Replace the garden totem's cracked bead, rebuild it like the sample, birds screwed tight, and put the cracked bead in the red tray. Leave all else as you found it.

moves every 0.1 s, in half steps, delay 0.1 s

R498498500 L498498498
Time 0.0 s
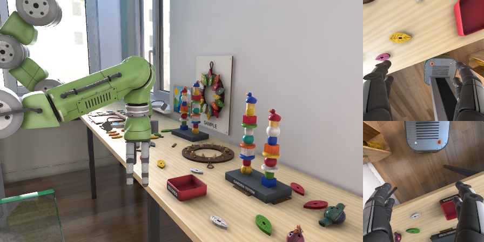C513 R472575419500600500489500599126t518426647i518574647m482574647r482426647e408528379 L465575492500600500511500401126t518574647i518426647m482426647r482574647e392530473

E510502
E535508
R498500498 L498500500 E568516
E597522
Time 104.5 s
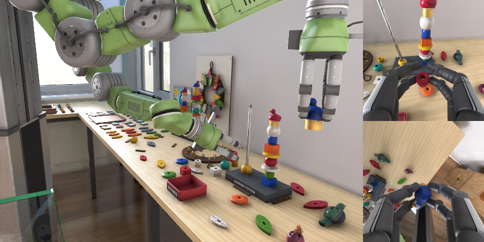C513 R558523362500600500458500409016t519485644i518518645m482512644r482483645e487481388 L540571444581550532536501407007t518513643i518491643m482480646r482519646e438525480

L471592457500512500500
L476594467498510499500
L485584483497508501500
L492570494499506502500
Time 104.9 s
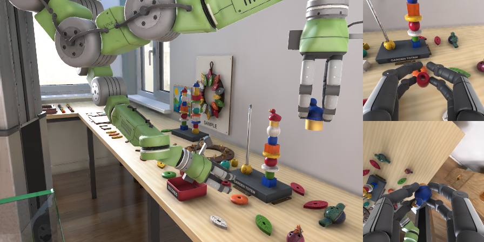C513 R558523362500600500458500409016t519485644i518518645m482512644r482483645e487481388 L534594434583550525529500404007t518513643i518491643m482480646r482519646e439528473

L497548501t500504501i500495501m500508497r500493498
L499528502t500511503i500487503m500498500r500502500
L498512503t500515503i500482503m500492500r500509500
Li500485503m500491500r500509501
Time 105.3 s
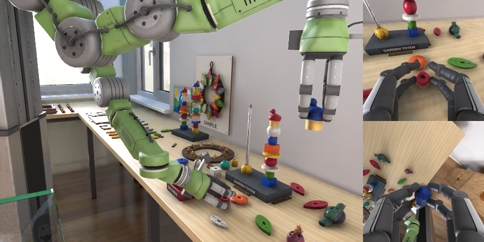C513 R558523362500600500458500409016t519485644i518518645m482512644r482483645e487481388 L534602434583550524528501404021t518520645i518483645m482479646r482521646e442528470

Lr500508500
Lr500503500
L499494502t500502500i500497500m500498500r500502500
L499478502t500506500i500493500m500494500r500506500
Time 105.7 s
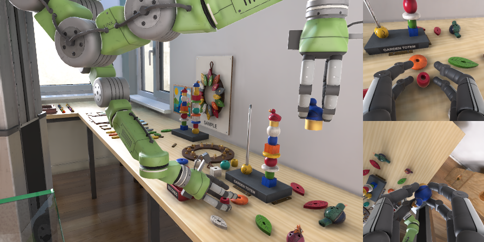C513 R558523362500600500458500409016t519485644i518518645m482512644r482483645e487481388 L534602434583550524528500404041t518528647i518472647m482471646r482529646e442528470

Ri500482492r500514494 L498458506t500506500
L507446529500494500500i500496500
L517442553500486500500
L528462577500480500500
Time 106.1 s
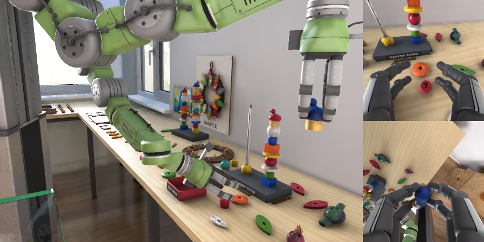C513 R558523362500600500458500409016t519485644i518518645m482513644r482483645e487481388 L536593438582551527531500405053t518534647i518466647m482466646r482534646e439529475

L534486593501478498500
L538498598501476498500
L538502598498476499500
L541504596500478500500
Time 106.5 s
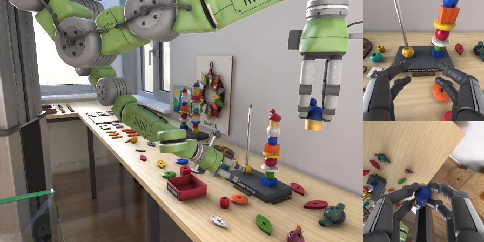C513 R558523362500600500458500409016t519485644i518518645m482513644r482483645e487481388 L544590458576551540546500411053t518534647i518466647m482465646r482535646e441529481

L548506590501480498500
L556510574501488498500
L557514555500496500500t500497500i500503500m500503500r500497500
L545510537500498500500t500492500i500509500m500508500r500492500
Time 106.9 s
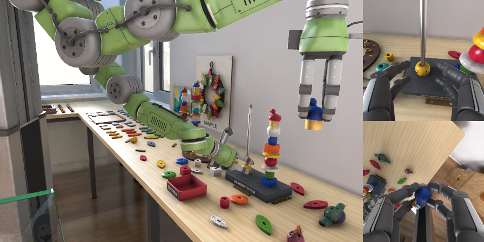C513 R558523362501600500458500409016t519485644i518518645m482513644r482483645e487481388 L557593478571550549556500417052t518534647i518466647m482466646r482534646e453526483

L528506523t500488500i500512500m500512500r500488500
L510502510t500488500i500513500m500512500r500488500
Lt500498499i500503499m500503499r500497499
L496496502t500498499i500505498m500507498r500494498
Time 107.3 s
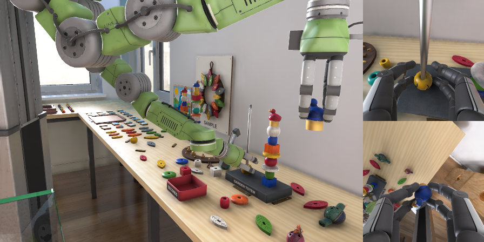C513 R558523362500600500458500409016t519485644i518518645m482513644r482483645e487481388 L561594480571550549557500418027t518522646i518479647m482473647r482526647e457525483

Lt500496498i500508496m500512496r500489496
Lt500494498i500510496m500513496r500487496
Li500507498
Lr500488497
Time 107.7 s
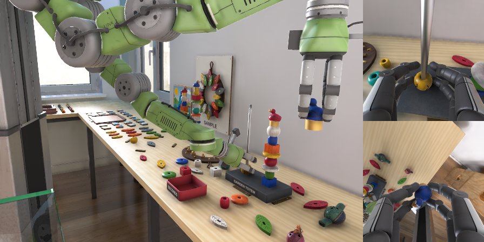C513 R558523362500600500458500409016t519485644i518518645m482513644r482483645e487481388 L561594481571550549557500418015t518518644i518487643m482475646r482525646e457525483

Li500501500
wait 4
Ri501483493m501494498
hold
L497484501
L497466501
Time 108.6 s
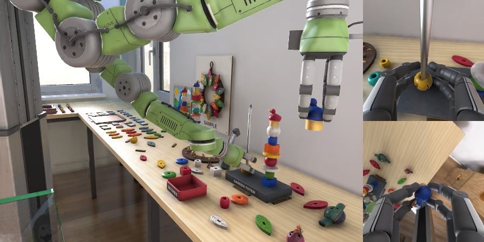C513 R558523362500600500458500409016t519485644i518518645m482512644r482483645e487481388 L561594481571550549557500418014t518517644i518488643m482475646r482525646e457525483

L496442502
L496418502
L498402503
L498394503
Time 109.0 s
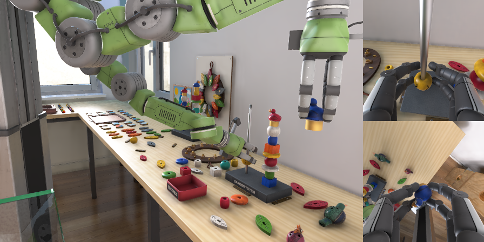C513 R558523362500600500458500409016t519485644i518518645m482512644r482483645e487481388 L561579480571551549557500418014t518517644i518488643m482474646r482525646e451524487

L498392503
L499392502
L499392502
L498392503
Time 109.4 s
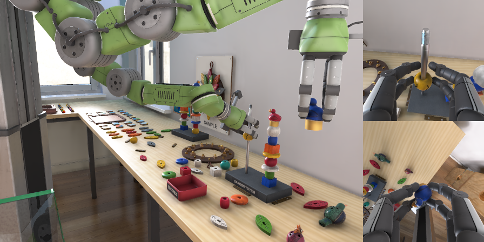C513 R558523362500600500458500409016t519485644i518518645m482512644r482483645e487481388 L561559481571551549556500417014t518517644i518488643m482475646r482525646e449520488

L498392503
L496392502
L485400497500496500500
L470416491499490502500
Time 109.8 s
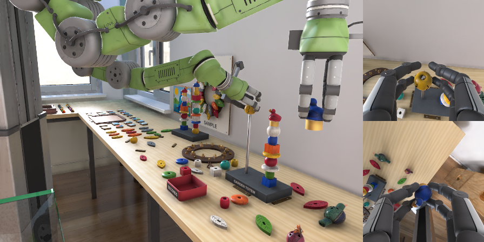C513 R558523362500600500458500409016t519485644i518518645m482512644r482483645e487481388 L561535481571551549556500417014t518517644i518488643m482475646r482525646e449514488

L447464481497484505500
L427514472495480504500
L418546471496476507500
L420560472496474507500
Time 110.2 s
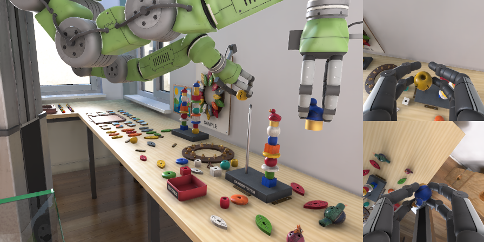C513 R558523362500600500458500409016t519485644i518518645m482512644r482483645e487481388 L550527476565553554564500423013t518517644i518488643m482475646r482525646e447510485

L425566476494472506500
L429572476493472507500
L431576477492472509500
L432576478491470506500
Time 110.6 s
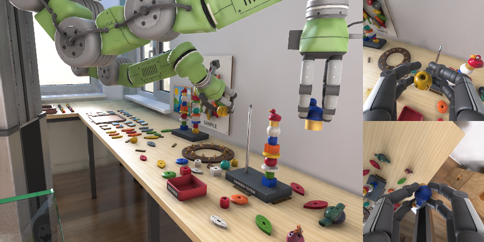C513 R558523362500600500458500409016t519485644i518518645m482512644r482483645e487481388 L534541471551559563578500437013t518517644i518488643m482475646r482525646e443512481

L437578482491470506500
L441582484491472506500
L445582485491474506500
L447584486491474503500
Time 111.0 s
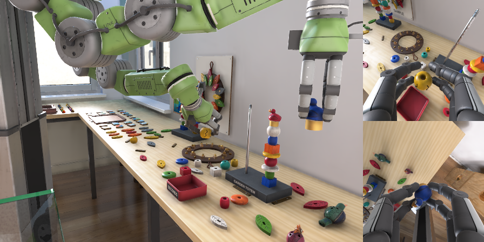C513 R558523362500600500458500409016t519485644i518518645m482512644r482483645e487481388 L518561465532566569591500458013t518517644i518488643m482475646r482525646e443515476

L451586486491478503500
L456584490493482503500
L467566492494486501500
L476544496494490501500
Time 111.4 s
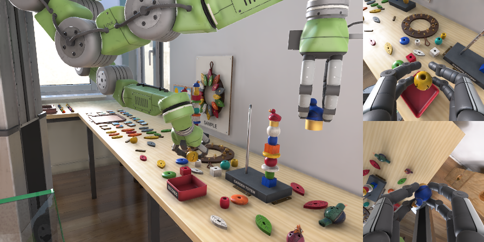C513 R558523362500600500458500409016t519485644i518518645m482512644r482483645e487481388 L508580463519569570596500473013t518517644i518488643m482475646r482525646e444520474

L487522498
hold
hold
hold
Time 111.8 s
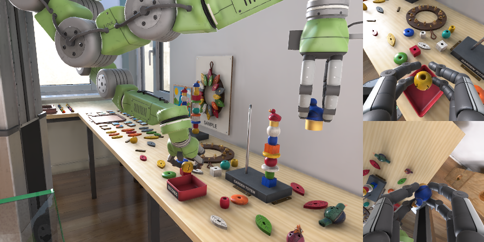C513 R558523362500600500458500409016t519485644i518518645m482512644r482483645e487481388 L506584462517571569597500476013t518517644i518488643m482475646r482525646e444521474

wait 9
Rt499506498i501483494m501494498r501515494
hold
hold
hold
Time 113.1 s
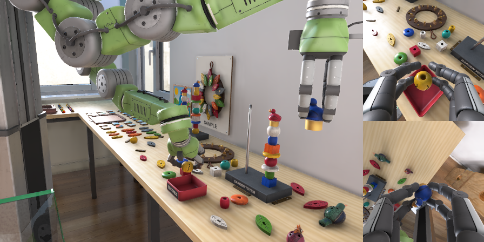C513 R558523362500600500458500409017t518485644i518518645m482512644r482483645e487481388 L506584462517571569597500476013t518517644i518488643m482475646r482525646e444521474

hold
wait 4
L496518502
L496540502
L498554503
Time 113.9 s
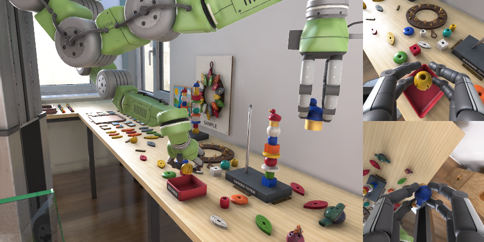C513 R558523362500600500458500409017t518485644i518518645m482512644r482483645e487481388 L506588462517571569597500476013t518517644i518488643m482475646r482525646e444522473

L499560502i500499500e515504488
Re503490499 L499548502t500504501i500495501m500508498r500493498e513500487
L497528501t500510502i500487503m500499500r500501500e507502493
L496512502t500514503i500482504m500494501r500506501e504502498
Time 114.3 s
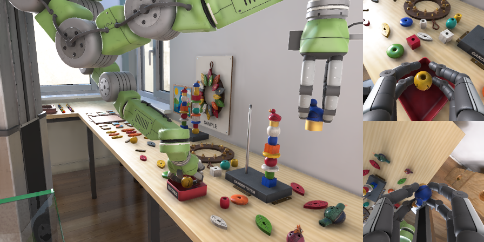C513 R558523362500600500458500409017t518485644i518518645m482512644r482483645e486480388 L506599462517570569597501476022t518521645i518483644m482474646r482526646e447524470

Lt500511502i500485503m500493501r500507501
Lm500494500
Lt500502500i500496500m500497500r500503500
L499494502m500499500r500501500
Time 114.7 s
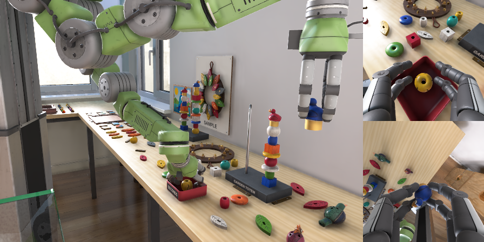C513 R557523362500600500458500409017t518485644i518518645m482512644r482483645e486480388 L506600462517571569597500476047t518532647i518469647m482468647r482532647e447524471

L499478502
L498460503
L494438515500496500500
L490426532501492498500t500503500i500497500m500498500r500502500
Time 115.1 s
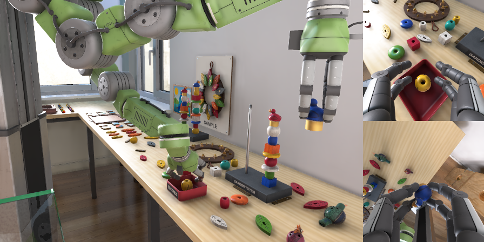C513 R558523362500600500458500409017t518485644i518518645m482512644r482483645e486480388 L506594462517571568597500476048t518532647i518468647m482467647r482533647e446523472

L483448564503488499500
L477478591504486501500r500502500
L477496602507484500500
L477504602507482500500
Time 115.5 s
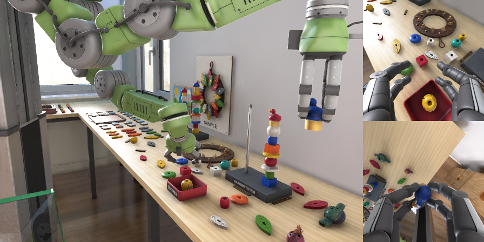C513 R557523363500600500458500409017t518485644i518518645m482512644r482483645e487480388 L502585480510570571599500486054t518535647i518465647m482466647r482534647e438523485

L477506602507480500500
L474506603507478500500
L472508602507478500500
L470508601507478500500
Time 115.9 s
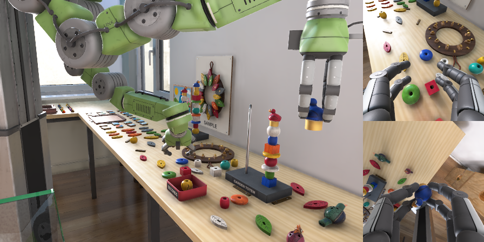C513 R558523362500600500458500409017t518485644i518518645m482512644r482483645e487480388 L496586502498567574600500502054t518535647i518465647m482465647r482534647e433526495

L467506599507478500500
Re503502499 L464506596507478500500e481500531
L459508596507478500500
L457506592506478502500
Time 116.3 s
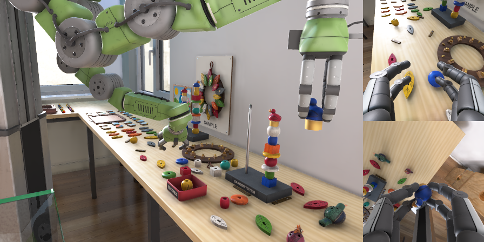C513 R558523362500600500458500409017t518485644i518518645m482512644r482483645e487480388 L490587521487564576599500517054t518535647i518465647m482465647r482534647e429526501

L453506591508476503500
L451506590508476503500
L447508589506478502500
L443506587506478502500
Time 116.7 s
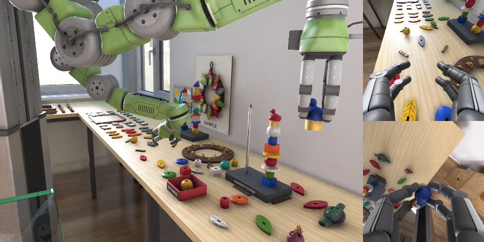C513 R558523362500600500458500409017t518485644i518518645m482512644r482483645e487480388 L479589541472560575594501534054t518535647i518465647m482465647r482534647e425527507

L440506585508478503500
L440506582508478503500
L436506580506478502500
L436506580506480502500
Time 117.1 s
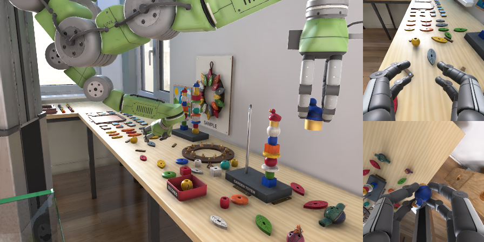C513 R557523362500600500458500409017t518485644i518518645m482512644r482483645e487480388 L466590559459557571587501550054t518535647i518465647m482465647r482534647e419529510

L435506582505480503500
L435506582505480503500
L435506582505482503500
Rm500493497 L433506581505484503500
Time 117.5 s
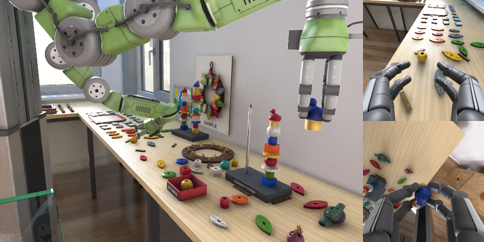C513 R557523362500600500458500409017t518485644i518518645m482512644r482483645e487480388 L451591577447553565578501563054t518535647i518465647m482465647r482534647e417531511

L437506578503486502500
L442506572503488502500
L455504556503492502500
L471502539502496501500
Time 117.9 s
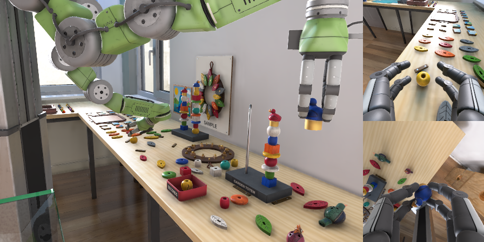C513 R558523363500600500458500409017t518485644i518518645m482512644r482483645e487480388 L438593593439551560570501571054t518535647i518465647m482465647r482534647e417532514

L485502519502498501500
hold
L499500502
hold
hold
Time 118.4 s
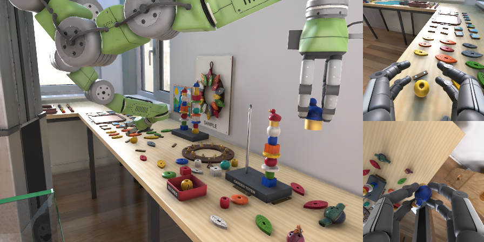C513 R558523363500600500458500409017t518485644i518518645m482512644r482483645e487480388 L435593596437550560569501572054t518535647i518465647m482465647r482534647e418533515

hold
L497500501
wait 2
L500508493
L502518487
L501528491
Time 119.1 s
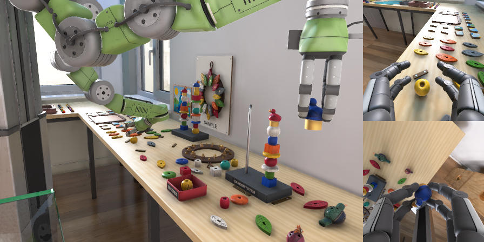C513 R558523363500600500458500409017t518485644i518518645m482512644r482483645e487480388 L436594595437550560569501572054t518535647i518465647m482465647r482534647e418533515

L499536497t500497500i500503500m500503500r500497500
L499532502t500491500i500508500m500509500r500491500
L499522502t500488500i500512500m500512500r500488500
L497510501t500487500i500512500m500513500r500488500
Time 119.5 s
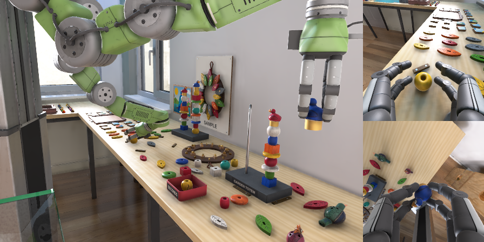C513 R558523363500600500458500409017t518485644i518518645m482512644r482483645e487480388 L436601595437550560569501572044t518529647i518470647m482470647r482530647e420535516

Lt500497499i500503499m500504499r500497499
Lt500498498i500505498m500508497r500493497
Lt500496497i500508496m500513495r500487495
Li500509497r500486496
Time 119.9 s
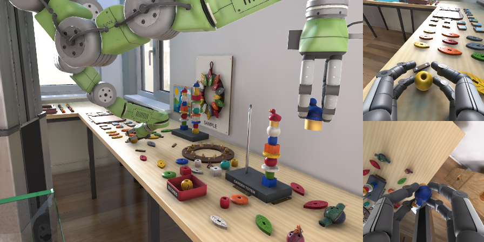C513 R557523362500600500458500409017t518485644i518518645m482512644r482483645e487480388 L436602595437550560569501572027t518521645i518478645m482475647r482526646e420535516

L499500502501500498500
Li500502500
hold
hold
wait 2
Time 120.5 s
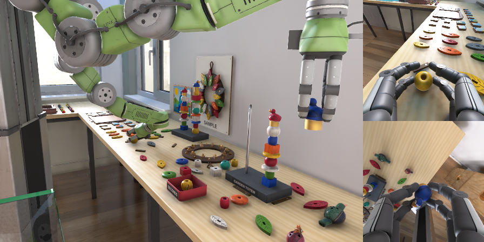C513 R558523363500600500458500409017t518485644i518518645m482512644r482483645e487480388 L436602595438550560569500572016t518517644i518485643m482475646r482525646e420535516

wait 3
L498482499
L501462498
L511442491500508500500
L525430481500514500500
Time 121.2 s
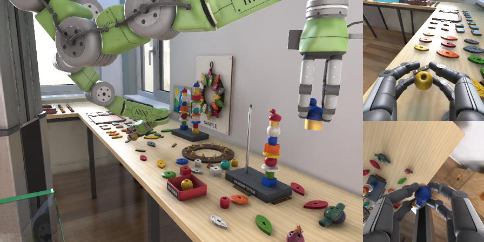C513 R558523363500600500458500409017t518485644i518518645m482512644r482483645e487480388 L437594594439550562571500570016t518517644i518485643m482475646r482525646e417533514

L551444464500518500500
L572468450500520500500
L581482444499522502500
L582486442499524502500
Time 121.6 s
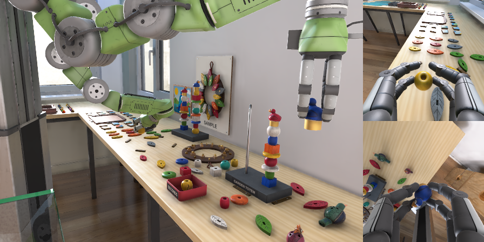C513 R557523362500600500458500409017t518485644i518518645m482512644r482483645e487480388 L452585584449550570581500558016t518517644i518485643m482475646r482525646e416531512

L579486440500526500500
L576482438500528500500
L571476437500530500500
L570470436498530499500
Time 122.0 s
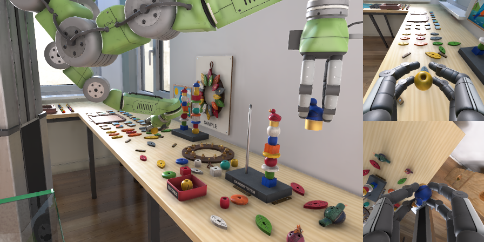C513 R558523363500600500458500409017t518485644i518518645m482512644r482483645e487480388 L470581570465550580592500540016t518517644i518485643m482475646r482525646e417530510

L568468435498530499500
L566464434500532500500
L564460434500532500500
L562456433498532499500
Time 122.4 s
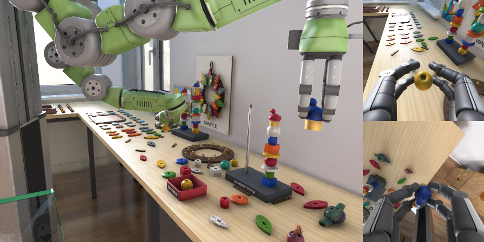C513 R558523362500600500458500409017t518485644i518518645m482512644r482483645e487480388 L485573556485550585599500517016t518517644i518485643m482475646r482525646e419527509

L558454433498534499500
L555452433500534500500
L555450433500534500500
L555448433501534498500
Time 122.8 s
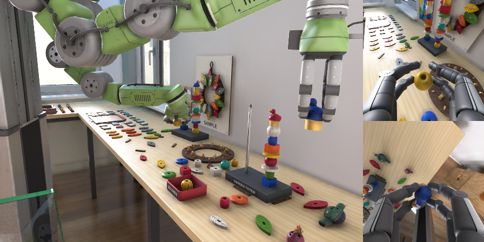C513 R558523362500600500458500409017t518485644i518518645m482512644r482483645e487480388 L497564542504550586600500495016t518517644i518485643m482475646r482525646e419525507

L554450435500534500500
L554450435498534499500
L554448435498532499500
L554448435500532500500
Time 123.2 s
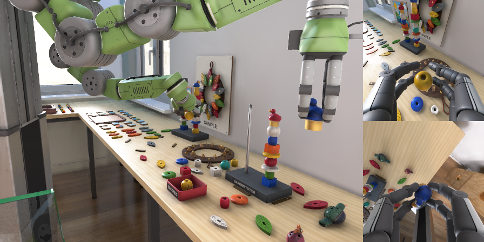C513 R558523362500600500458500409017t518485644i518518645m482512644r482483645e487480388 L512552525529550582594500467016t518517644i518485643m482475646r482525646e422523504

L554448435500532500500
L552450434498532499500
L552448434498532499500
L554448435501530498500
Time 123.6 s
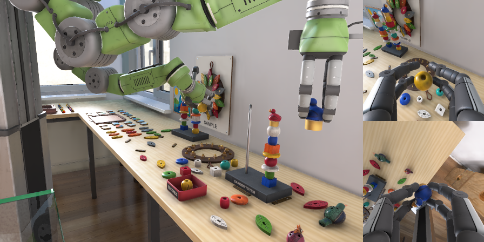C513 R558523362500600500458500409017t518485644i518518645m482512644r482483645e487480388 L525540510547550572584500445016t518517644i518485643m482475646r482525646e427520500

L554448435501528498500
L554448435498528499500
L555448436498528499500
L559452438498526499500
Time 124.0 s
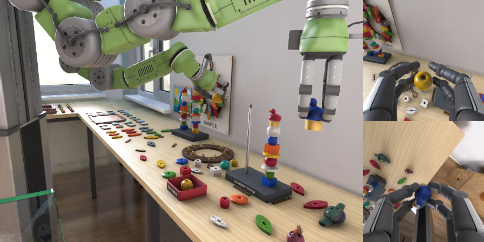C513 R558523362500600500458500409017t518485644i518518645m482512644r482483645e487480388 L538529495561550561571500429016t518517644i518485643m482475646r482525646e435516495

L566458441498524499500
Rt500507497m499494498 L574468448500522500500
L579492462500518500500
L575516476498512499500
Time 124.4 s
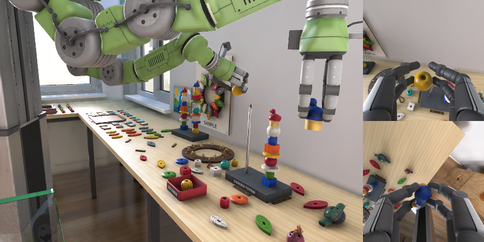C513 R558523362501600500458500409017t519485644i518518645m482512644r482483645e487480388 L555523482570550551559501419016t518517644i518485643m482475646r482525646e446511488

L544534491
L512540501
L497536505
L495524504
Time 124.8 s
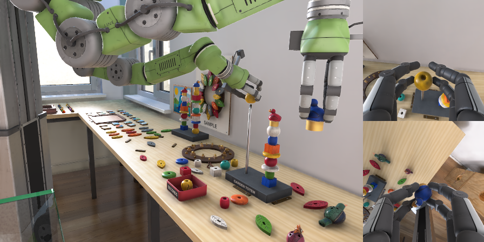C513 R558523362500600500458500409017t519485644i518518645m482512644r482483645e486480388 L561530481571550550557500418016t518517644i518485643m482475646r482525646e450512487

L496514502
hold
hold
hold
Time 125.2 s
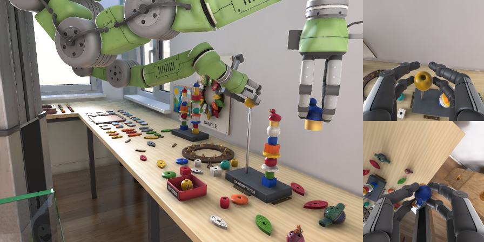C513 R558523362500600500458500409017t519485644i518518645m482512644r482483645e487480388 L561533481571550549557500418016t518517644i518485643m482475646r482525646e449514487

hold
hold
L495496504
L494494506
hold
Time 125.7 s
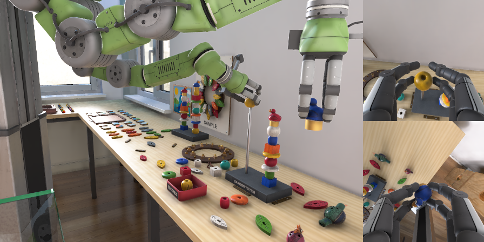C513 R558523362500600500458500409017t519485644i518518645m482512644r482483645e486480388 L561533481571550549557500418016t518517644i518485643m482475646r482525646e449514488

hold
hold
hold
hold
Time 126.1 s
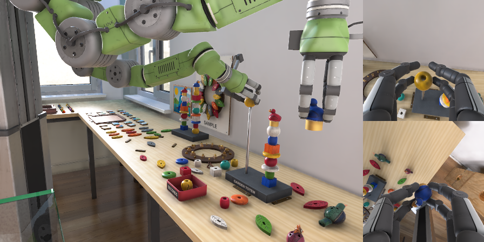C513 R558523362500600500458500409017t519485644i518518645m482512644r482483645e486480388 L561532481571550549557500418016t518517644i518485643m482475646r482526646e449514488

hold
hold
hold
hold
